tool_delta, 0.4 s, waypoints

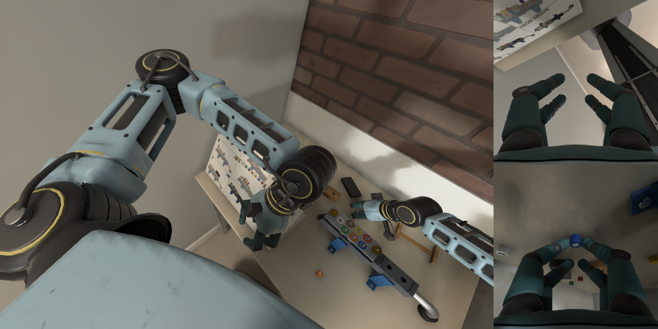R 416 623 264, -7 91 42, -99 0 -16, 14, tips 18 -15 131, 19 15 132, -19 11 131, -19 -10 131. L 13 415 126, -33 94 -7, 23 1 -97, 30, tips 18 23 131, 19 -23 131, -19 -23 131, -19 23 131. Base. Camera 1497, 0 80 60, 100 0 0

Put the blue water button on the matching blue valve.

R501499502500500500486t500504498i500492497m500492497r500508497 L501500500500500500499t500500500i500500500m500501499r500500500 B500500500
